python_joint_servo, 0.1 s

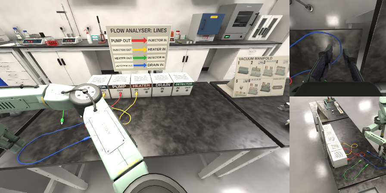R joints -46 105 -86 75 101 -95 -75, 284 605 852, 2 5 -100, -29 96 4, 30. Torso joints 531. Base. Head 14 39. Camera 239 20 1272, 75 18 -63, 24 -97 0
arm.servo_j([-0.802, 1.832, -1.509, 1.309, 1.770, -1.663, -1.302])
arm.gripper.move(0.030)
torso.move(0.531)
base.move(0.000, 0.000, 0.000)
head.move(0.240, 0.681)

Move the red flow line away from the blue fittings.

arm.servo_j([-0.673, 1.877, -1.488, 1.497, 1.764, -1.582, -0.880])
torso.move(0.529)
